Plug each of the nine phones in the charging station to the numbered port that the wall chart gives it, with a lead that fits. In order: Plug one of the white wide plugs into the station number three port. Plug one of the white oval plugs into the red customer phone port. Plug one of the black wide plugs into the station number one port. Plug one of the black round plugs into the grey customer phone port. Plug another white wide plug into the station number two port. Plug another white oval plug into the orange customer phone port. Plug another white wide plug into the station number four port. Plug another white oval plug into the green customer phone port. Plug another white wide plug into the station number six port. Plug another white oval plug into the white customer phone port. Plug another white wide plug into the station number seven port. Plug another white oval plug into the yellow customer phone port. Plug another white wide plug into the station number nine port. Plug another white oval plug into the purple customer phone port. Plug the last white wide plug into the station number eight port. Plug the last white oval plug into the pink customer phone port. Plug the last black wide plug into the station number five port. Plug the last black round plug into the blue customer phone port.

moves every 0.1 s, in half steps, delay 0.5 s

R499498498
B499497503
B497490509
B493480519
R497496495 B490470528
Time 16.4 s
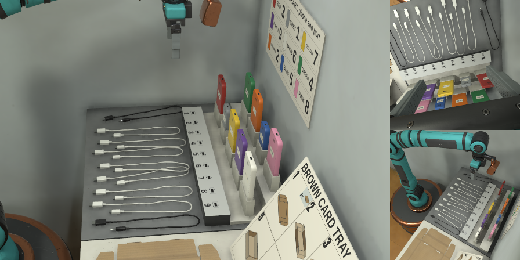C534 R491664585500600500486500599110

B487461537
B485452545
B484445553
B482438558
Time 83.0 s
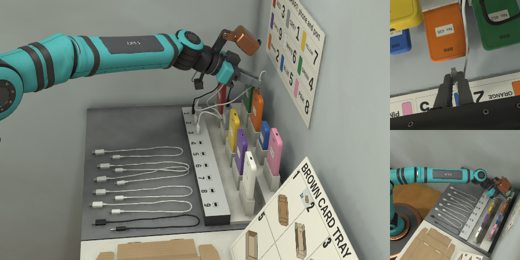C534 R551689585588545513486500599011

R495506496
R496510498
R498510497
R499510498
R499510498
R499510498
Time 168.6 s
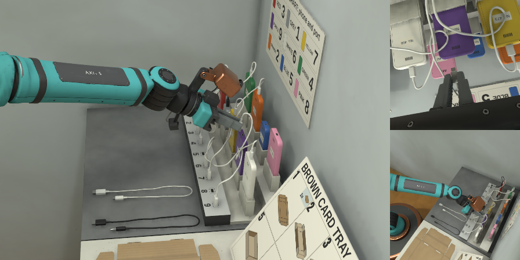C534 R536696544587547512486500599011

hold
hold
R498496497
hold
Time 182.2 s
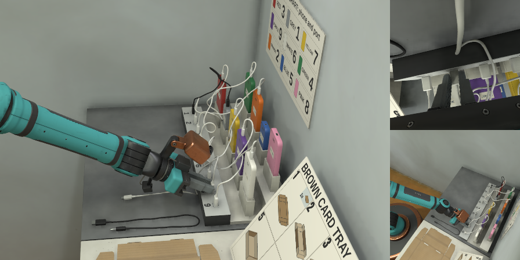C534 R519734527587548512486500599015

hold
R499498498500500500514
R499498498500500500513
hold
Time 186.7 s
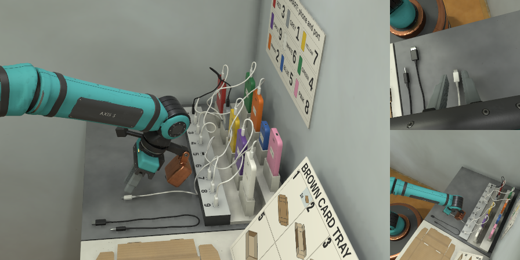C534 R465737528455589495489500599025

hold
hold
R499498498500500500475
hold
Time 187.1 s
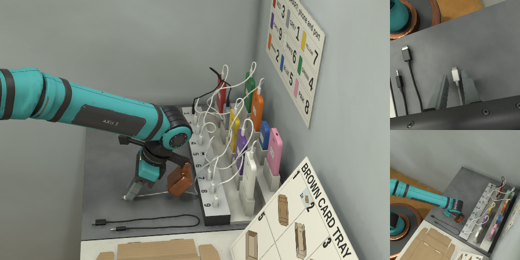C534 R465743527455589498495500600025

hold
hold
hold
hold
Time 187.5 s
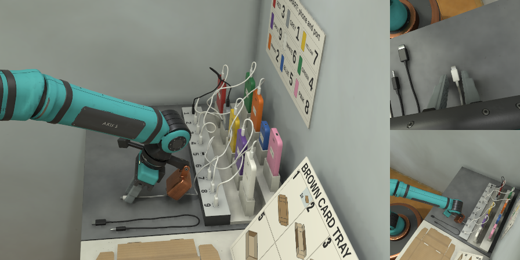C534 R465745527455589498495500600015

R506476501500500490500
R516454501501500477500
R536426499502498464500
R558414496505498458500
R583408493505496455500
R595408489504494453500
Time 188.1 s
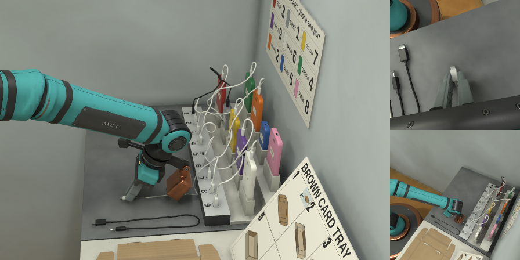C534 R465744527455589498495500600011

R601408488504494453500
R604408488504494453500
R604408488504494453500
R602410489504494453500
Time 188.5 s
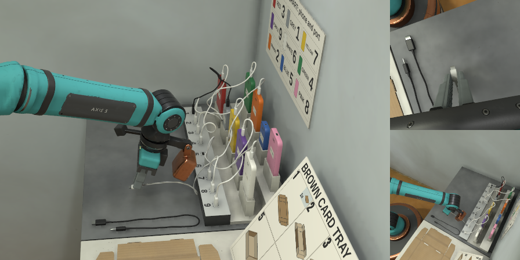C534 R475730527477597499494499600011

R600414489506494452500
R598418490506496452500
R595426492504496451500
R591434495504498451500
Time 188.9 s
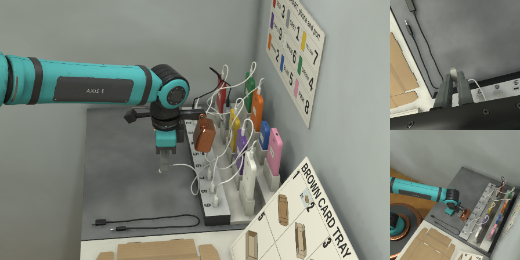C534 R493714525505600501490499599011

R587444495506498452500
R585448496507500451500
R583452496508500453500
R581452497507500451500
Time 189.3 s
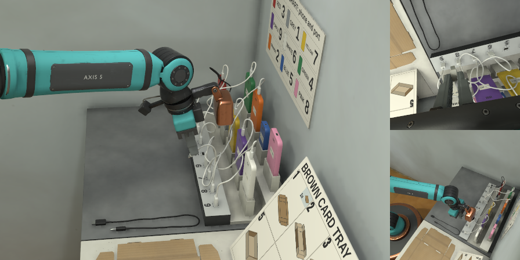C534 R511699523533594505487500599011

R582452499507500451500
R584458505506500452500
R589478526506500457500
R591500546506500459500
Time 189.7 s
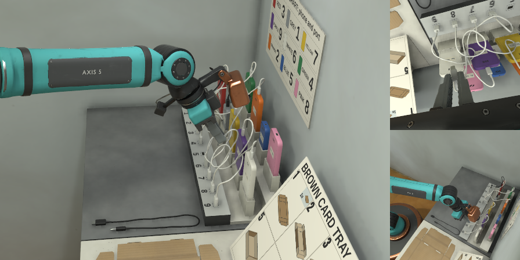C534 R527690522559581508486500599011

R582518562504498468500
R568524562504498475500
R547522550503498483500
R531516534502500489500
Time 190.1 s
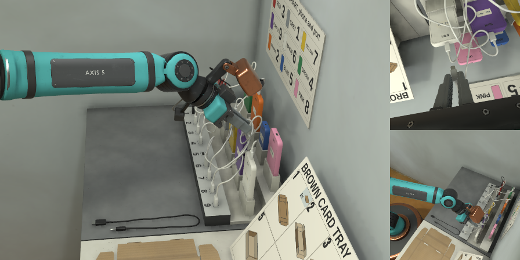C534 R542683523579561511487500599011

R515506519
R505500507
hold
hold
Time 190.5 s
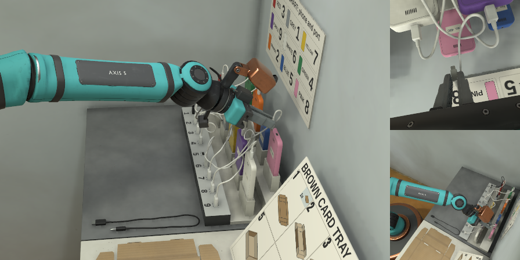C534 R555687533587547512486500599011

hold
hold
hold
hold
R498500501
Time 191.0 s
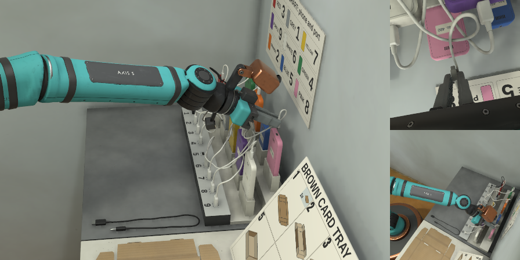C534 R557688536589545512486500599011

R497504500
R497508500
R497508500
R497508500
R497508500
R497508500
R497508500
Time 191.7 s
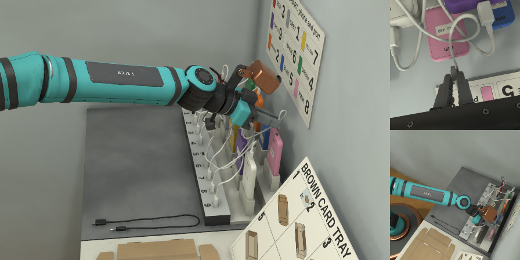C534 R558689536589545512486500599011

R498510501
R497510500
R497510500
R497512500
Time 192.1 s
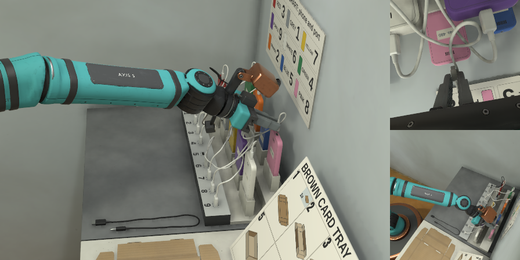C534 R557691536589545512486500599011

R500514500
R500516500
R500514500
hold
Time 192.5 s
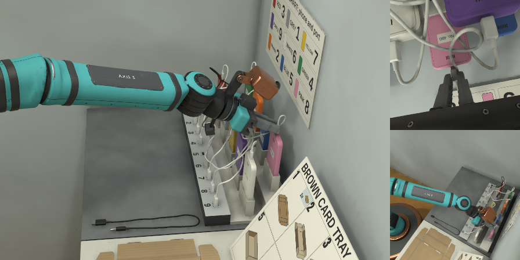C534 R557692536589544512486500599011

R500498500500500500500
R500498500500500503500
hold
R497498500
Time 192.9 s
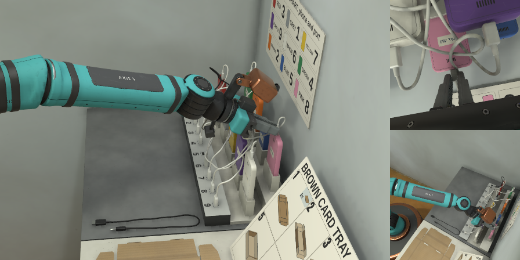C534 R557693536589544512486500599011

hold
hold
R497498500500500500514
R498498501501500502513
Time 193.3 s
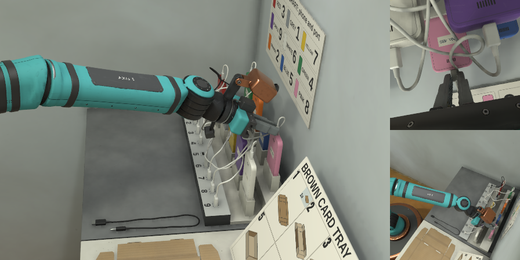C534 R558693536589544512486500599011

hold
hold
hold
R482484495
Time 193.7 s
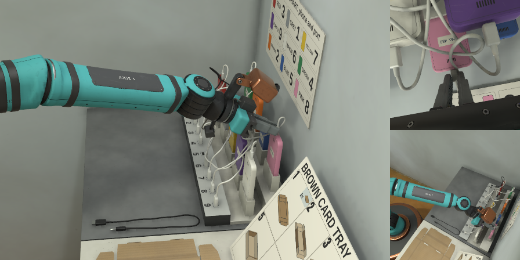C534 R557693536589544512486500599014

R463468492498500501500
R442456490498500511500
R432456489496500522500
R426468488494500533510
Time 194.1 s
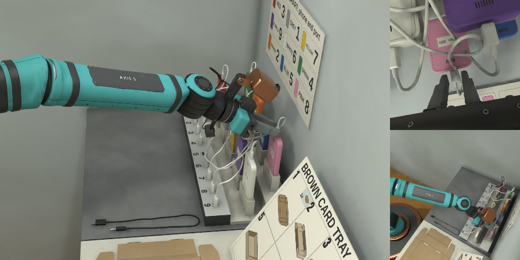C534 R557694536589545512486500599024

R421484485494500541500
R414502482494500543500
R408520477495498545500
R402534471495498545500
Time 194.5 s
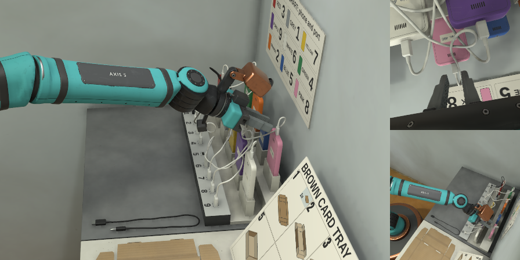C534 R549688535586550512486500599024

R400544465493500546500
R400546465492500545500
R400548465492500545500
R402550464492500545500
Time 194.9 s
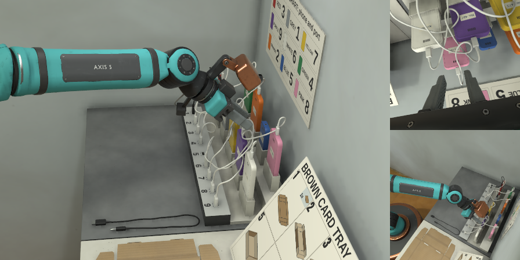C534 R535687532571570510486500599034

R402552464492502545500
R404554464492502545500
R405558466493502546500
R409558464493500546500
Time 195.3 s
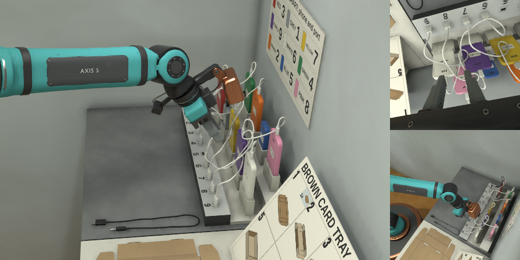C534 R517696526549587507485500599034

R409562464493500546500
R412562464492500545500
R413564466492502545500
R413562466492502545500
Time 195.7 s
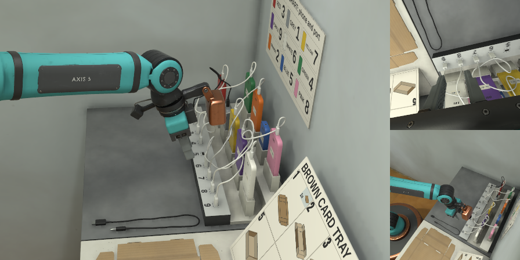C534 R500705520525597504486500599034

R412562464492502545500
R412560464492500545500
R414560465491500543500
R419556469491500540500
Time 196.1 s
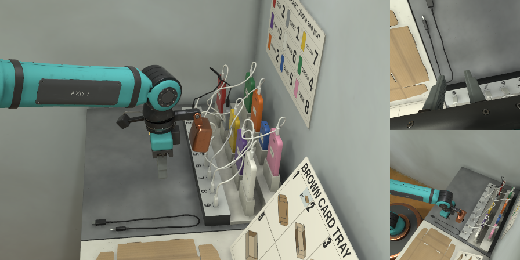C534 R484716515497600500485499599034

R429548472494500536500
R444536476493502529500
R460526481495502521500
R475516488496500512500
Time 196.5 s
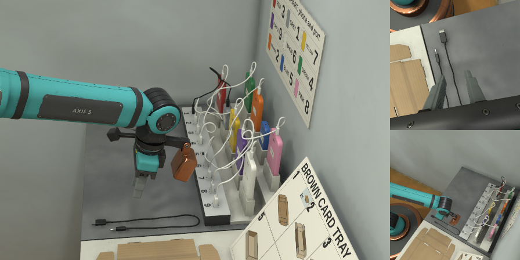C534 R468727509471596497486499599034

hold
R495502496500500503500
hold
hold
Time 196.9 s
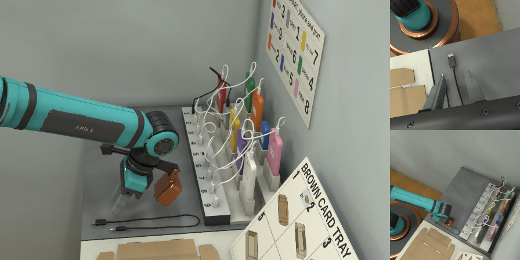C534 R457735505453588494486500599034

hold
R476498497500494500500
R454498493500488500500
R437498490500484500500
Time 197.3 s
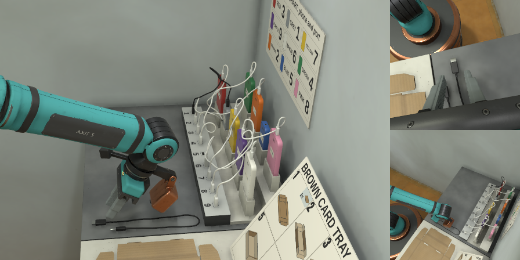C534 R456736504450587493486500599034

R437496490499484498500
R449498494500486500500
R465498495500490500500
R482498498
R492498499
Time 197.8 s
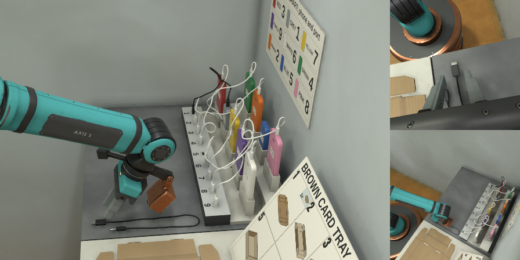C534 R451736504451586491482500598034

hold
hold
hold
R501504477500506500495
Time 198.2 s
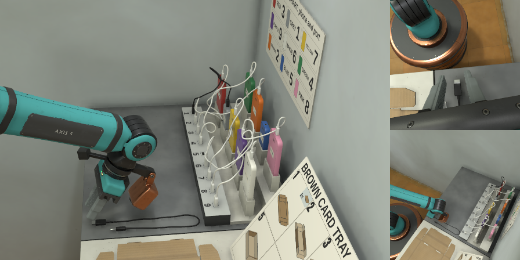C534 R443736503452587487474500597034

R506510457500514500500
R509516443500518500500
R508518445500516500500
R502522462500512500500
R498526477
